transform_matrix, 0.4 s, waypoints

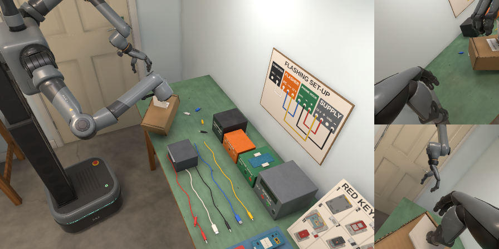R 534 -283 194, 17 39 -90, 36 83 43, 50, tips 17 14 123, 27 80 125, 6 80 125, -16 80 121. L 560 -24 190, 1 0 -100, -94 33 -1, 60, tips 17 -8 123, 27 -85 124, 6 -85 124, -16 -85 121. Base. Camera 73 -1282 990, 39 62 -68, 84 -54 0
right matrix: -0.916 0.362 0.174 0.534 0.402 0.829 0.388 -0.283 -0.003 0.425 -0.905 0.194; gripper: 0.050; thumb: 0.017 0.014 0.123; index: 0.027 0.080 0.125; middle: 0.006 0.080 0.125; ring: -0.016 0.080 0.121
left matrix: -0.328 -0.945 0.007 0.560 -0.945 0.328 0.004 -0.024 -0.006 -0.005 -1.000 0.190; gripper: 0.060; thumb: 0.017 -0.008 0.123; index: 0.027 -0.085 0.124; middle: 0.006 -0.085 0.124; ring: -0.016 -0.085 0.121
base: 0.000 0.000 0.000

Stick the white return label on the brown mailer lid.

right matrix: -0.916 0.362 0.174 0.533 0.402 0.830 0.387 -0.283 -0.004 0.424 -0.906 0.194; gripper: 0.049; thumb: 0.017 0.015 0.123; index: 0.026 0.080 0.125; middle: 0.006 0.081 0.125
left matrix: -0.328 -0.945 0.007 0.559 -0.945 0.328 0.003 -0.024 -0.006 -0.006 -1.000 0.190; gripper: 0.061; thumb: 0.017 -0.009 0.123; ring: -0.016 -0.086 0.121
